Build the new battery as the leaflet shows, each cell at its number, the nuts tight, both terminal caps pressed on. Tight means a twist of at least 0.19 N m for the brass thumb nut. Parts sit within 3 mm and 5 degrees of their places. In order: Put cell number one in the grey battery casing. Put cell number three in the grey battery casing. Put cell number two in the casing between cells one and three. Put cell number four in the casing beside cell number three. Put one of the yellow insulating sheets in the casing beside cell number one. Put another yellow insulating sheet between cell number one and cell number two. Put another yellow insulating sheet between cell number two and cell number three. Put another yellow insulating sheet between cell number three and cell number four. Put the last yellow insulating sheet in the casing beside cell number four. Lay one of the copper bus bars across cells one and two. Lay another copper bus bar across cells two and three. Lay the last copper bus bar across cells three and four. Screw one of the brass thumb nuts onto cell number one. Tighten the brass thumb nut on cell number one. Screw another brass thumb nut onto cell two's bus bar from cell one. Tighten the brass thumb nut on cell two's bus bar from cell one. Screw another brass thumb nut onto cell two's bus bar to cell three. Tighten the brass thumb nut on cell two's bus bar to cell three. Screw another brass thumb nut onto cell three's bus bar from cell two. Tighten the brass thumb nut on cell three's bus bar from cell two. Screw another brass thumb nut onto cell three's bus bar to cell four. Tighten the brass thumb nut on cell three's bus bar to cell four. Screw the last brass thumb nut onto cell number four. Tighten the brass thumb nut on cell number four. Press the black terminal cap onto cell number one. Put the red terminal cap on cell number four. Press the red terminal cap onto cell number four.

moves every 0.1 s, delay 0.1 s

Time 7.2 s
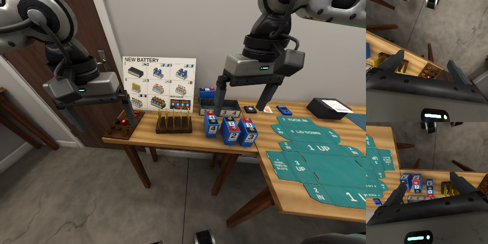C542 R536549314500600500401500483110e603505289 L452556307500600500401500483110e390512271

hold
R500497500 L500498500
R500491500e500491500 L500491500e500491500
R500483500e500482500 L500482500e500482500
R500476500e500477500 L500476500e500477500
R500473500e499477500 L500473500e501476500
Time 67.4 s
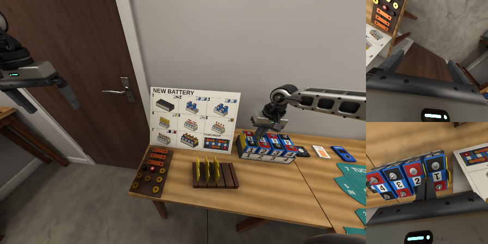C542 R585608341500600500401500515002e617531280 L402556327500600500401500483110e381518260

Re500500501
hold
hold
R500500500500499500514
hold
R500500500500500500500
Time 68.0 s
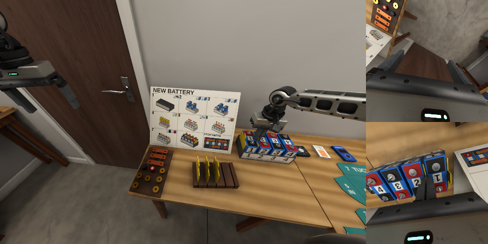C542 R585609341500600500401500514014e617531280 L402556327500600500401500483110e381518260

hold
hold
hold
R500493500
R499484499
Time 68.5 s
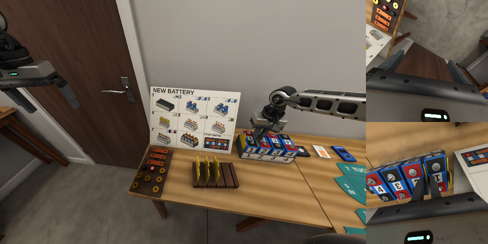C542 R585609341500600500401500514016e617531280 L402556327500600500401500483110e381518260

R490477494
R479475487500499500508
R466479479500497500500
R455484472500497500500
R449489468500497500500e495495508
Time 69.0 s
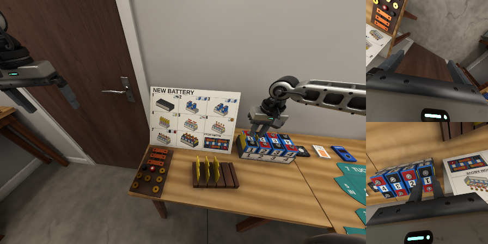C542 R574597334500600500401500512024e618529278 L402556327500600500401500483110e381518260

R448493468500497500500e492493513
R448497468499496500500e485494521
R448501467499496500500e481496525
R449504468499497501500
R453506470500497501500
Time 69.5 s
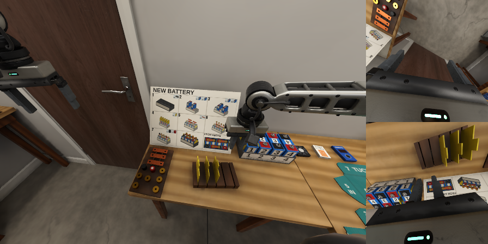C542 R546595317501600500400501505024e612527287 L402556327500600500401500483110e381518260

R464511478
R477514486
R490512494499499501500
R498507498
R500503500
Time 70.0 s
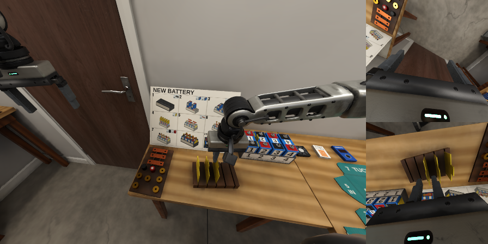C542 R533601308500600500400500502024e602528297 L402556327500600500401500483110e381518260

R500501501
hold
hold
R500505500
R500510500
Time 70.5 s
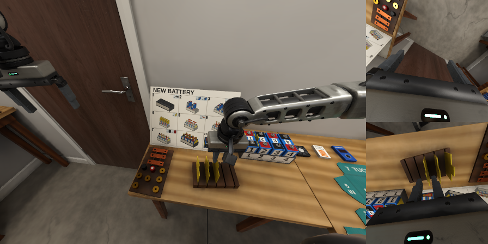C542 R533601309500600500400500502024e602529297 L402556327500600500401500483110e381518260

R500515500
R500517500
R500513500
R500506500
R500502500
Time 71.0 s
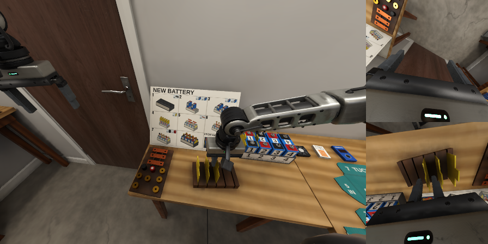C542 R533608309500600500400500502024e601532298 L402556327500600500401500483110e381518260

hold
hold
R500500500501500500476
hold
hold
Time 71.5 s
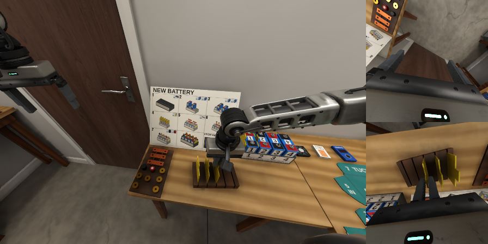C542 R533609309500600500400500502002e601532298 L402556327500600500401500483110e381518260

hold
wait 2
R500491500e500492500 Le500500500
R500481500
R503469502
R509461504499501500500
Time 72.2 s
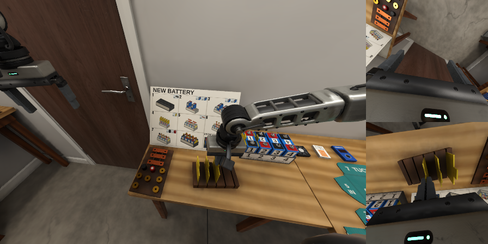C542 R533605309500600501400500502002e601530298 L402556327500600500401500483110e381518260

R524460511
R540465519500502499500
R550472524500503499500
R554478526500503500500
R556483527500503500500
